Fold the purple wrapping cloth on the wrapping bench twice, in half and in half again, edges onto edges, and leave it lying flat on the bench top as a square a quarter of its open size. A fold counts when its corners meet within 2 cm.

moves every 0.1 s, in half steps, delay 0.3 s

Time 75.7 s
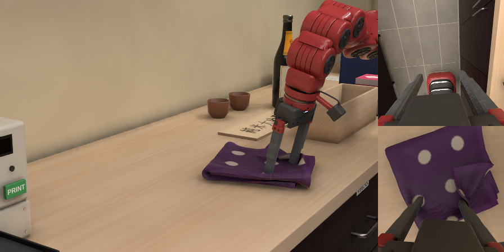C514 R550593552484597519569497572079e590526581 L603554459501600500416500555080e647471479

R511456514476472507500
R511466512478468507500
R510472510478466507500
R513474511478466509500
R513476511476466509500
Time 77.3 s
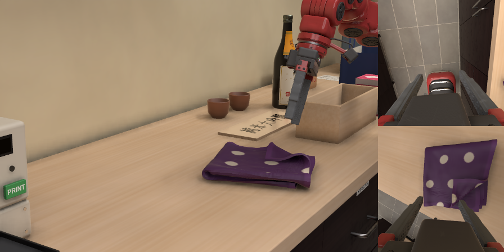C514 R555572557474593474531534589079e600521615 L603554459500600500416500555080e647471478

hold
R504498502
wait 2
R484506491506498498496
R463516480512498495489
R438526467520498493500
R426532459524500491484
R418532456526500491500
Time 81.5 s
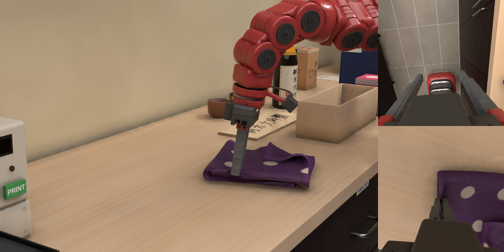C514 R525596542487599504532500595004e579522559 L603554459500600500416500555080e647471479

R502498502
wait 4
R500482502
R496468504
R486462509
R479470513
R475488515500502500500
R475506513
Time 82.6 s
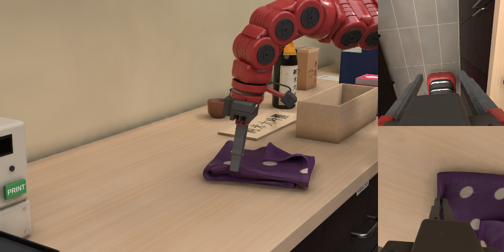C514 R524592542487599504532500595004e579520559 L603554459500600500416500555080e647471479

R486522509
R496524502
R504518502
hold
R502498500500500502500
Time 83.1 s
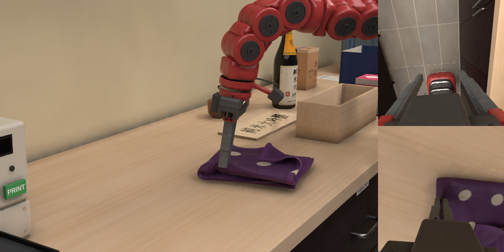C514 R519594545488599504533500594004e575517556 L603554459500600500416500555080e647471479

hold
hold
R506498498
R510498498
R512498495
R512498497500500500536
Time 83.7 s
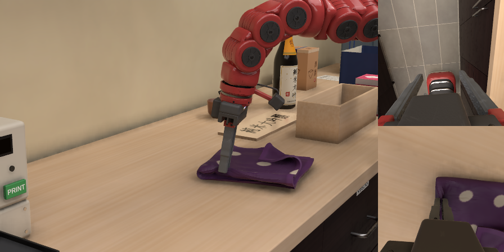C514 R519596545487599505533500594004e575518556 L603554459500600500416500555080e647471479

R508496498
hold
R504494502
R504492502
R504486502
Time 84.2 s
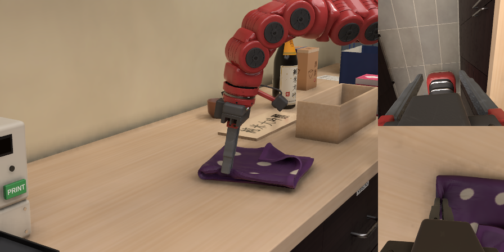C514 R521596544487599505533500595017e577519556 L603554459500600500416500555080e647471479

R504478502500500502504
R504458506498504504500
R507442512494512506500
R507440520492522504500
R509452530490532500503e496488548
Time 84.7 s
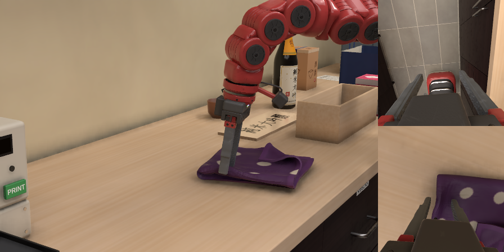C514 R521593544486599505533500594044e577518558 L603554459500600500416500555080e647471479

R510466536490540498500e488498549
R510476540490544496500e490502551
R510480536490544496500e492498540
R510482536490542496503
R510482536490542496500
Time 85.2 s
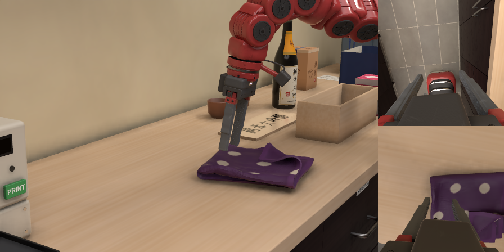C514 R522583549485599502552506585047e577517570 L603554459500600500416500555080e647471479

R512484537490542494500e494500540
R512486537490542494500
R512486537490542494503
R510486536490542496500
R510486536490542496500e498502538 Le498504496
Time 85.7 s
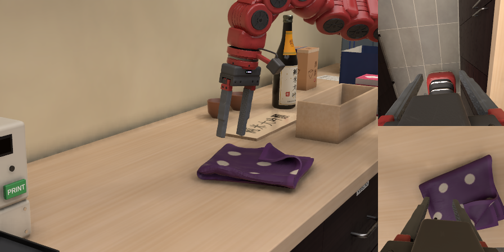C514 R524580557488599499578510562050e576516581 L603554459500600500416500555080e647471479

R510486538490542496500e498504538 Le498502498
R510486536490542494503e498502538
R512486537492542494500 Le498506498
R512484533490540494500
R512490537490540496500
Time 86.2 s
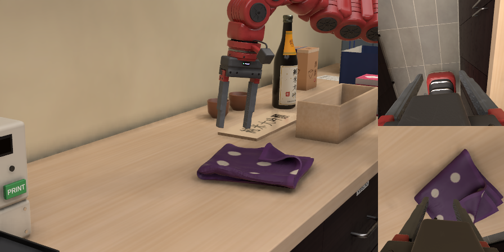C514 R525577566490599495594511532056e577516591 L603554459500600500416500555080e647471479

R512486535490542496500
R510486538490542496500
R510486536490542494504
R510486536490542496500e506502536 Le500504498
R512486533492540496500e506506534 Le500504498
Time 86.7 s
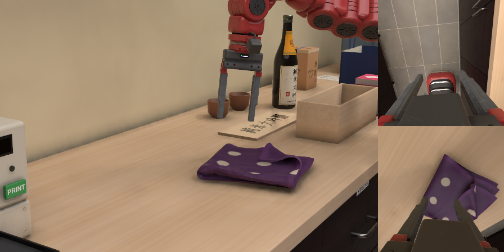C514 R527575574491599490600509499056e579514600 L603554459500600500416500555080e647471478

R509490524494526498500e501506524
hold
hold
R502496498500500500500
hold
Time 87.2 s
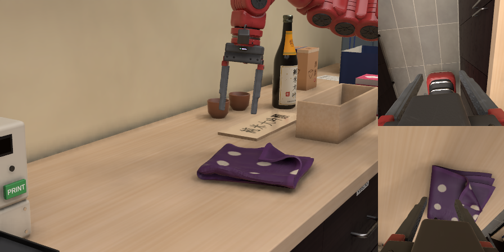C514 R529573581490599486596505471060e580515608 L603554459500600500416500555080e647472478

hold
R502496502
hold
hold
hold
R492520504502502498497
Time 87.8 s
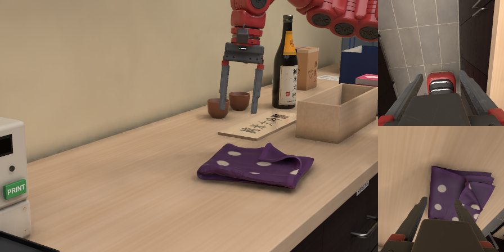C514 R529572581491599486596505471060e580514608 L603554459500600500416500555080e647472478

R480544509506504494500
R471570513510506492500
R469580514512506491500
R481584513510504494500
R488576509508502496500
R498562508
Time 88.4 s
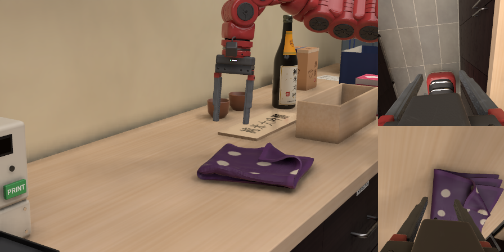C514 R524583582496599490595501468057e575518598 L603554459500600500416500555080e647472478

R500548502
R504528504
R502510500502500502483
hold
R500498498500500502468
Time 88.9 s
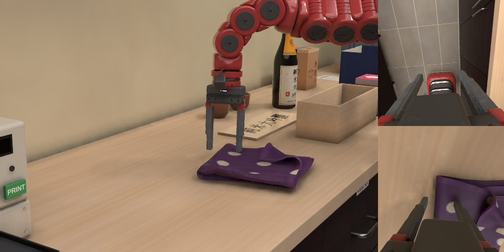C514 R522597583498600493595499467057e573522590 L603554459500600500416500555080e647472478

R500498500
R502498502500500502490
R502498502500500500490
R502498500500500500490
R502498500500500500492
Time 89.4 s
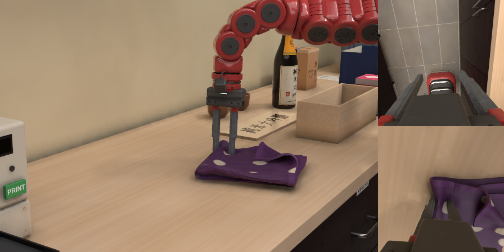C514 R522597583498600493595500467023e573523590 L603554459500600500416500555080e647472478

R504500502500500500493
R502498502500500500495
R502498500500500500495
R502498500500500500495
hold
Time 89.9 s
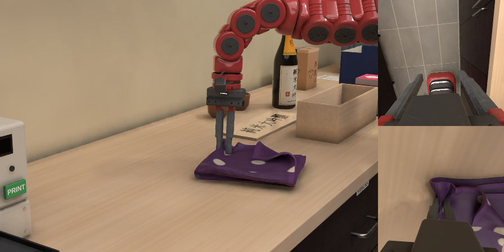C514 R522598583498600493595500467010e573523590 L603554459500600500416500555080e647472478

hold
R502492502
R500488504
R492486504
R486490507
R482494507
R484498507
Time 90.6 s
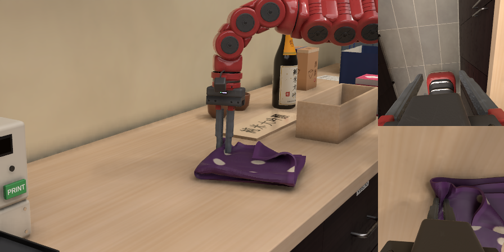C514 R522597584498600493595500467009e572522590 L603554459500600500416500555080e647472478

R486502507
R490502506
R494502504
R492500504500500502511
R490498506
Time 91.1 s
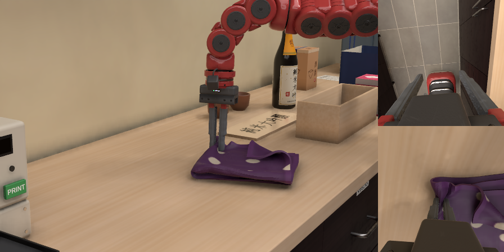C514 R517597585498600493595499467009e567518587 L603554459500600500416500555080e647472478

R488498507500500502525
R490496504
R494494502500500500508
R498486502
R502474500500500500507
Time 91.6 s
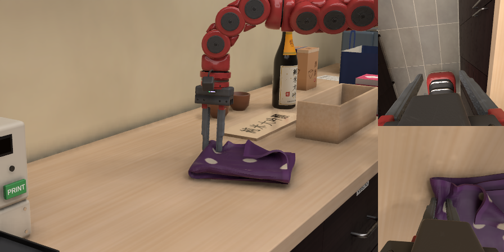C514 R515597586497600493595500468034e564516586 L603554459500600500416500555080e647472478

R510454498496498504500
R520438493492494508505
R533436486492482510500e555508551
R541442476496468510504
R545460470500460510500
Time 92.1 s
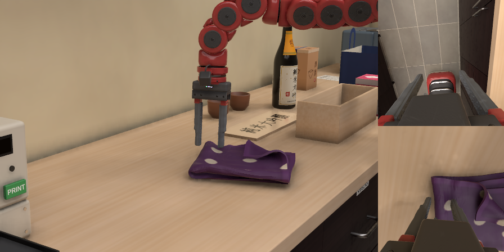C514 R514592586496600492595501468048e567515588 L603554459501600500416500555080e647472478

R546474468502458508504
R544480468504458508500
R543482470506458508504
R543482470506456508500
R543484470506456506503
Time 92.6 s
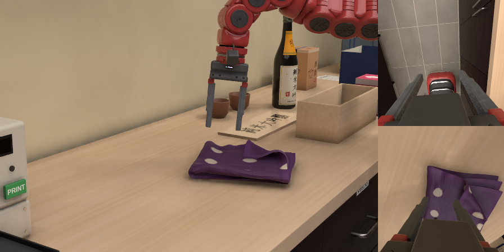C514 R523582580490599490599509493056e578517599 L603554459501600500416500555080e647471478

R543484472504458506500
R541484470504458508504
R541484470504458508500
R541486470506458508503
R541486470506458506500
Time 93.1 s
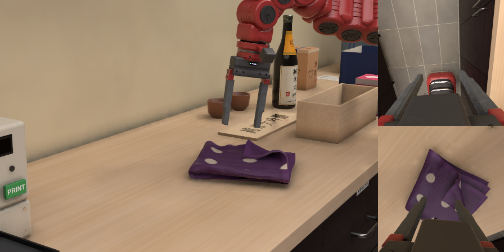C514 R532579574487599493595514527067e584518603 L603554459500600500416500555080e647471478

R541486472506458506503
R541486472506458508500
R541486472506458508504
R541486472506458508500
R541486472508458506503
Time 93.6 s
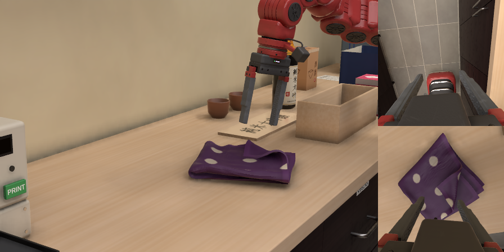C514 R541576567484598493580517557073e588518605 L603554459500600500416500555080e647471478

R541486472508458508500
R539488474506460506500
R527490483504474504500
R514494493502488502500
hold
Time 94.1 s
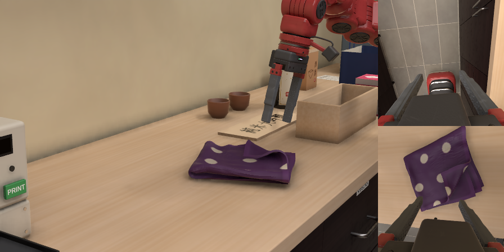C514 R549573560479598493556518581080e591518604 L603554459500600500416500555080e647471478

hold
R502498500
R504498500500498500500
R504502506502484500500
R507508514504470498495
R507514518504460498500
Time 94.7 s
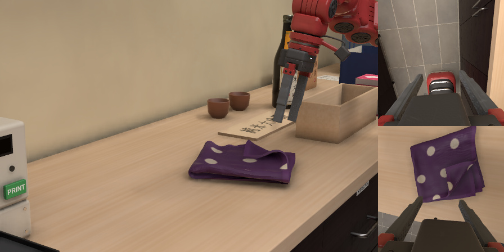C514 R551573558479597493548517586080e592518604 L603554459500600500416500555080e647471478

R507514520506458498493
R507514518506458498500e502512508
R507512518506458498500e500512506
R507512518506458498497
R507512520506458498495
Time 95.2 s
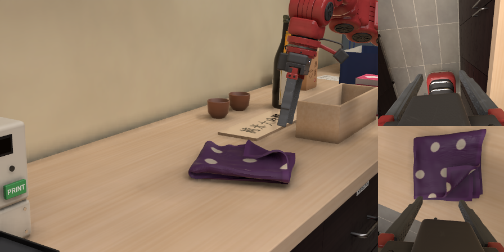C514 R552576561482598491525514596079e593518607 L603554459500600500416500555080e647471478

R507514518506458498500
R507514518506456498497
R507514518506456498500
R507514518506458498500
R507514518506458498500e500516498
